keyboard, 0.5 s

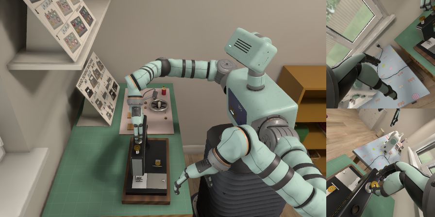R -74 693 772, 0 100 1, 3 1 -100, 28, tips 13 19 105, 20 60 105, 5 60 106. L 107 623 474, 0 100 0, 98 0 18, 81, tips 13 10 103, 18 -89 104, 3 -90 105. Base. Camera 966, 2 59 81, 100 -3 0

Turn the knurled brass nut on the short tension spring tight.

R> a1 f10 w2 q36 L> s1
